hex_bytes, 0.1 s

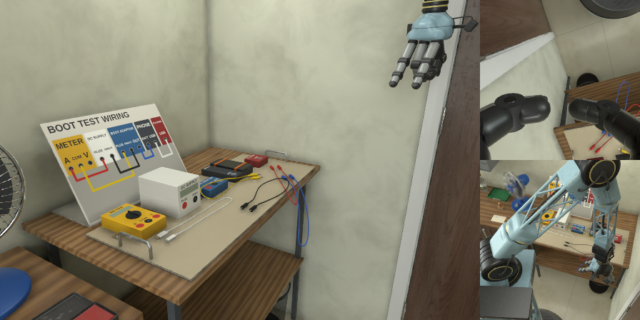R 528 77 956, 9 99 6, -78 11 -61, 17, tips 0 -22 157, 30 121 160, 0 19 160, -30 121 160. Base. Camera 452, 0 32 95, 100 0 0

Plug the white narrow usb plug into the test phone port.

75A89D7BF80C7E98B6E39800800800800800800800800800800800800800800800
